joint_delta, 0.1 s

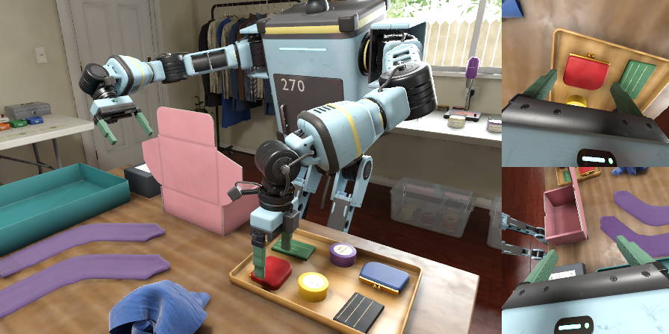R joints 92 40 -73 55 123 -85 -86, 591 -255 1015, -7 71 -70, 99 11 2, 110. L joints 97 31 -105 62 93 -68 -48, 592 270 850, 1 -1 -100, -98 -18 -1, 100. Torso joints 481. Base. Camera 1064 647 1277, -69 -64 -35, -68 74 -1

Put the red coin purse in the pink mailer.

L493497500494498505499500 B500500500
